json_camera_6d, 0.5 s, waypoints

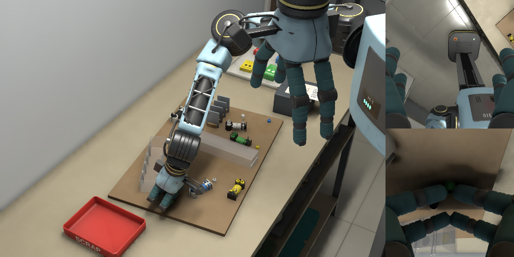R -78 190 1433, -26 67 70, -48 54 -69, 5, tips 19 -10 109, 19 11 109, -19 7 109, -19 -7 109. L 127 -34 705, 0 79 61, -32 -58 75, 112, tips 19 66 131, 19 -66 131, -19 -66 131, -19 66 131. Base. Camera 1040, 0 -79 -61
{"right": {"position": [-0.078, 0.190, 1.433], "rotation": [0.840, 0.511, -0.180, -0.477, 0.539, -0.694], "gripper": 0.005, "thumb": [0.019, -0.010, 0.109], "index": [0.019, 0.011, 0.109], "middle": [-0.019, 0.007, 0.109], "ring": [-0.019, -0.007, 0.109]}, "left": {"position": [0.127, -0.034, 0.705], "rotation": [-0.948, 0.196, -0.251, -0.318, -0.582, 0.749], "gripper": 0.112, "thumb": [0.019, 0.066, 0.131], "index": [0.019, -0.066, 0.131], "middle": [-0.019, -0.066, 0.131], "ring": [-0.019, 0.066, 0.131]}, "base": [0.000, 0.000, 0.000]}

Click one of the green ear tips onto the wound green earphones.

{"right": {"position": [-0.077, 0.181, 1.427], "rotation": [0.840, 0.512, -0.178, -0.477, 0.540, -0.694], "gripper": 0.000, "thumb": [0.019, -0.008, 0.108], "index": [0.019, 0.009, 0.108], "middle": [-0.019, 0.006, 0.107], "ring": [-0.019, -0.006, 0.107]}, "left": {"position": [0.127, -0.034, 0.705], "rotation": [-0.948, 0.196, -0.251, -0.318, -0.581, 0.749], "gripper": 0.112, "thumb": [0.019, 0.066, 0.131], "index": [0.019, -0.066, 0.131], "middle": [-0.019, -0.066, 0.131], "ring": [-0.019, 0.066, 0.131]}, "base": [0.000, 0.000, 0.000]}
